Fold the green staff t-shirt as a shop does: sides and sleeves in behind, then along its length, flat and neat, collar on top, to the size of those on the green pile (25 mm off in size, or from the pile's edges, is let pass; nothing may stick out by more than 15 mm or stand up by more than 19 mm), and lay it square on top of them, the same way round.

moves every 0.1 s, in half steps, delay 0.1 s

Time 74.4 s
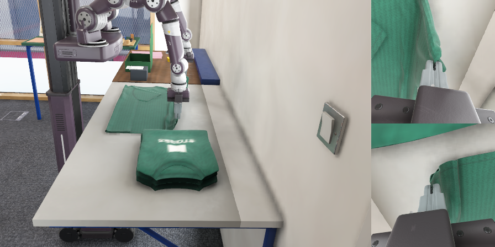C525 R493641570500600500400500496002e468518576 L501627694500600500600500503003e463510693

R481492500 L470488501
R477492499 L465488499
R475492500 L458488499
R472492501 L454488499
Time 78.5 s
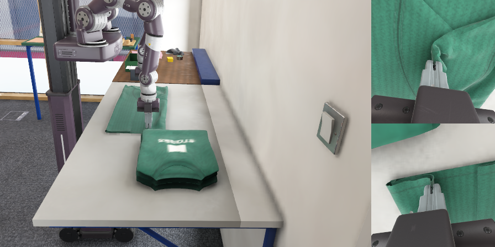C525 R461654569500600500400500496002e464527567 L441651692500600500600500503003e459527693

R491504501 L489510501
R492504499 L491508501
R494502500
hold
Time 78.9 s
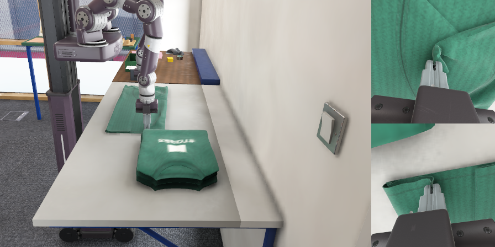C525 R459655569500600500400500496002e463528567 L440653692499600500600501503003e459529693

hold
hold
R497498501500500500540 L498500499501500498540
R497498501500500500540 L498500499501500498540
R497498501500500500540 L497498501500500500540
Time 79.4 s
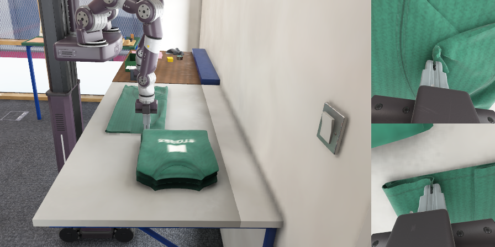C525 R459655569500600500400500496002e463528567 L440654692500600500600500503017e459529693

R500498500500500500540 L497498501500500500538
R500498500500500500540
R497498501500500500512
hold
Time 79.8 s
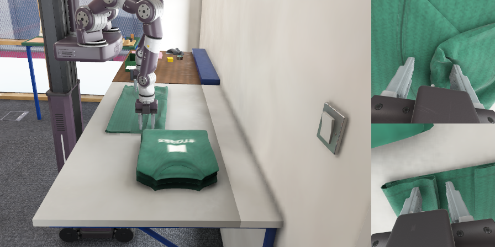C525 R459655569500600500400500496050e463528567 L440653692500600500600500503070e459529693

hold
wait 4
R498496499 L497496501
R497490501 L496490501
R496482501 L494484500
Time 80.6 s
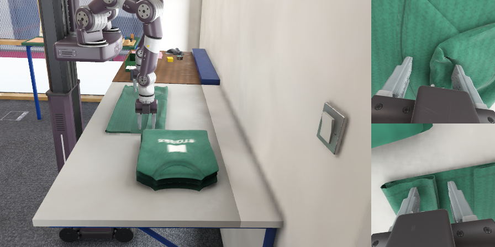C525 R459654569500600500400500496049e463527567 L440653692500600500600500503070e459528693

R494474500 L491478501
R494470500 L489474501
R491468501 L487472500
R491470501 L489474501
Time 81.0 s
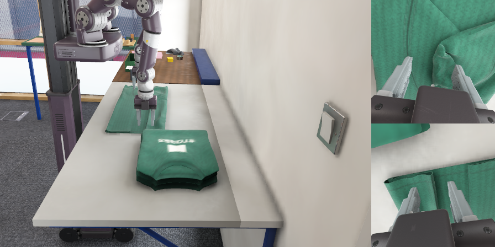C525 R458649569500600500400500496049e462521567 L438648692500600500600500503070e458524693

R494474500 L491478501
R496480501 L491482501
L496490501
hold
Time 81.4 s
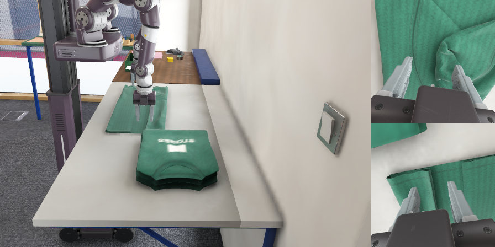C525 R457645569500600500400500496049e460517567 L436644692500600500600500503070e457520693

hold
hold
L511498499500500500460
L523498495500500500460
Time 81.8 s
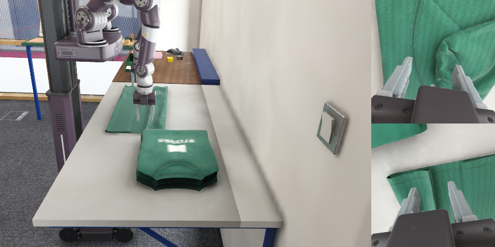C525 R457645569500600500400500496049e460517567 L437644692500600500600500503069e457520693

L538500494500500500460
L544502494500500500463
L546504494
L544506494
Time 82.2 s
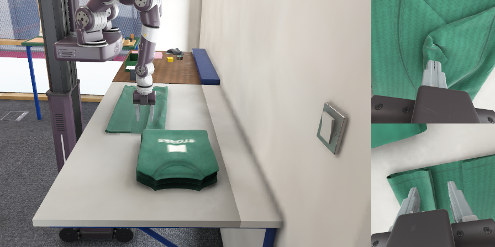C525 R457645569500600500400500496049e460517567 L446645691500600500600500503000e458519690

L546510496
L541516497
L537522498
L528526499
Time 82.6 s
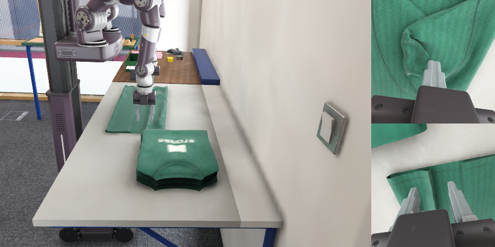C525 R457645569500600500400500496049e460517567 L455648690500600500600500503000e460521689

L515526499
L501524498
L492520499
L488514498
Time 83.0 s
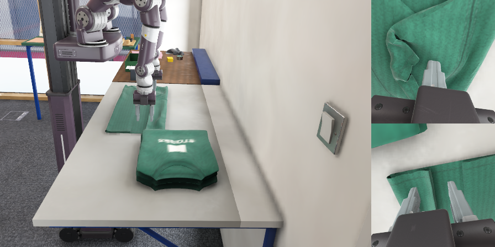C525 R457645569500600500400500496049e460517567 L457654689500600500600500503000e462527689

L482508498
L476502496
L467498493
L459498490
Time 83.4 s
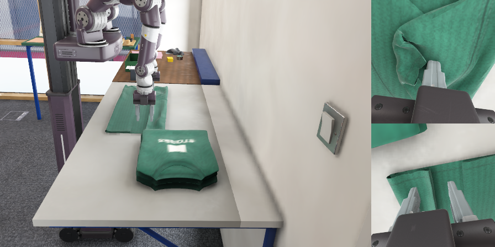C525 R457645569500600500400500496049e460517567 L452655688500600500600500503000e461528688

L456500492
L456500494
L460500495
L461500495
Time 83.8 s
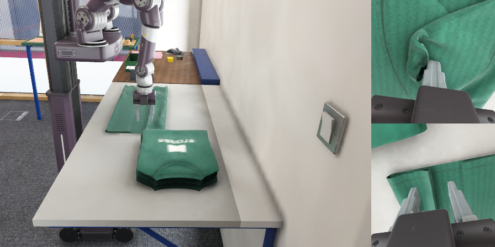C525 R457645569500600500400500496049e460517567 L444655686500600500600500503000e460530685

L466500495
L468500495
L469498498
L471498499
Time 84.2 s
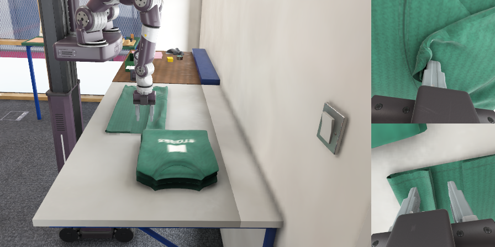C525 R457645569500600500400500496049e460517567 L437655685500600500600500503000e459532683

L475500498
L479500499
L481500500
L485498501
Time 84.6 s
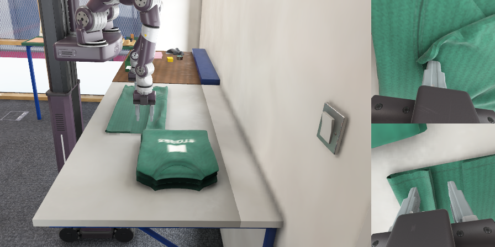C525 R457645569500600500400500496049e460517567 L433655685500600500600500503000e458533681

L487498502
L491498501
L493492502
L495484503
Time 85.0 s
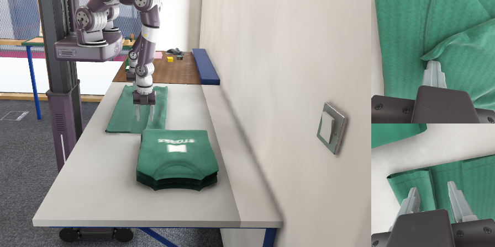C525 R457645569500600500400500496049e460517567 L431654685500600500600500503000e457533681

L496472505
L497464509
L497466509
L497474508
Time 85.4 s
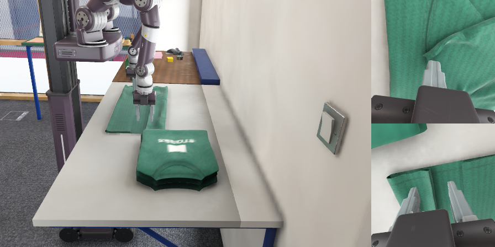C525 R457645569500600500400500496049e460517567 L430648686500600500600500503000e457526683

L499486504
L499494502
hold
hold
R502494501498498499490 L504496495500504500540
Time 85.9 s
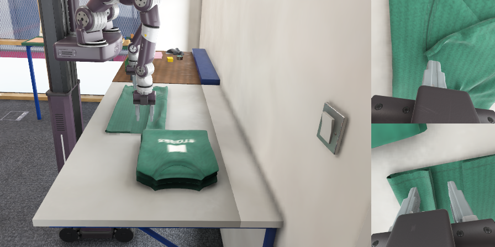C525 R457645569500600500400500496049e460517567 L430646687500600500600500503000e456524684

R506492500498496499500 L509494486500510500500
R513490500501494498500 L514490477500518500500
R515488499501492498500 L518488470500522500500
R519484500500490500500 L525484464498528499500
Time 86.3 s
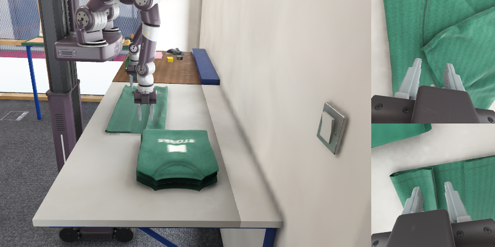C525 R459643568500600500400500493039e460516568 L433645683500600501600500494040e455521677

R523482499500488500500 L526484460498532499500
R523482499500488500500 L525484458500534500500
R523484499500486500500 L525484456500534500500
R523484499500486500500 L525482456499536502500
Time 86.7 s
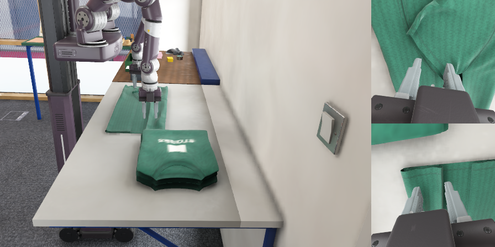C525 R464640568500600500401500484039e461512570 L439642675500600501596500471040e453516668

R522484499500488500500 L523484457497536501500
R521484501500488500500 L522486459498534499500
R521486501500486500500 L520486458498534499500
R519486500500486500500 L517486457500534500500
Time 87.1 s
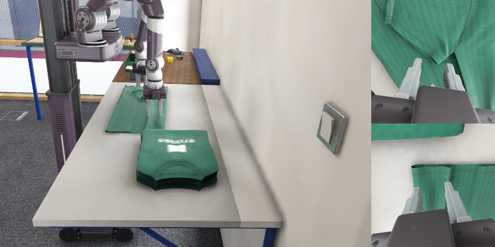C525 R469637568500600500403500475039e461510571 L444639666500600500585500448040e450511661

R519488500500488500500 L517486457500534500500
R519488500500488500500 L515488456500536500500
R519490500501488498500 L510490457500536500500
R516490501500486500500 L508492458498534499500
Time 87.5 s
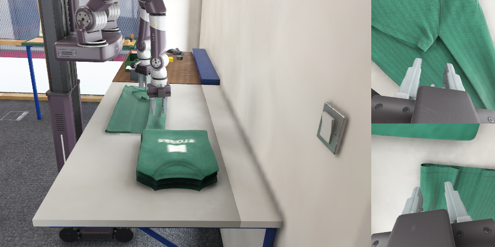C525 R474635567500600500406500466039e462509572 L448636656500600501569500428040e446509655

R515492501500486500500 L506492458498534499500
R513494500500488500500e500500500 L504492457500534500500e492496472
R513494500500488500500e498502499 L499494458500536500500e496498467
R515494499500486500500e497500501 L498496457500534500500e494498466
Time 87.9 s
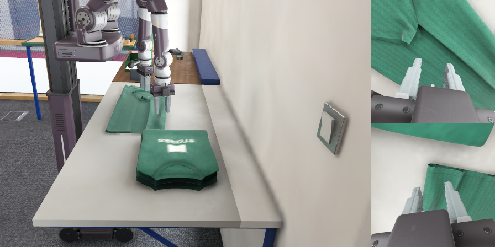C525 R477634567500600500410500457039e462508573 L449635647500600500549500413040e444508649

R515496501500486500500e497502501 L498496457500534500500e491500470
R513496500499488497500 L497496459500534500500
R513496500499488497500 L497496459498536499500
R513496500500486500500 L495496458498536499500
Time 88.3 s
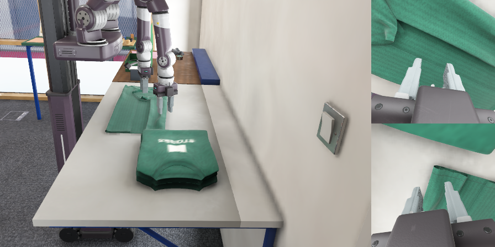C525 R480634567500600500414500449039e462509574 L449634637500600500525500403040e442508643

R510496501500486500500 L494496456500534500500
R511498499500488500500 L494496456500534500500
R511498499500488500500 L494496456498534499500
R511496499500488500500 L493496458498534499500
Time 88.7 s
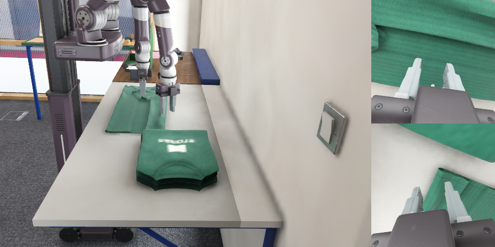C525 R483634566500600500420500441039e462510574 L448634628500600500499500400040e438508638

R510496501500488500500 L491496457500536500500
R508496501500486500500 L492498455500536500500
R509496499498486499500 L489498456500534500500
R509498499498488499500 L489498456498534499500
